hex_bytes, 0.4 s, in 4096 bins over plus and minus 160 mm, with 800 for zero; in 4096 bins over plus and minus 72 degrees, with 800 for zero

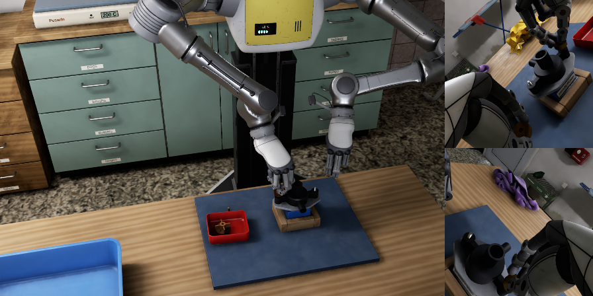R 125 918 1063, 0 100 1, 49 1 -87, 3, tips 17 42 134, 26 62 135, 7 62 135, -11 44 72. L 281 935 1152, 0 100 0, 15 0 99, 17, tips 16 -33 134, 26 -67 135, 7 -67 135, -11 -47 60. Base. Camera 1061, -2 59 80, 100 3 0

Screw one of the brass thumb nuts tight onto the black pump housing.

8118077F38027FFDA8E988017EE7FF8008008007F37FC8088008008007FC802800800800800FA27F27F7802800800800800800800800800800800800800
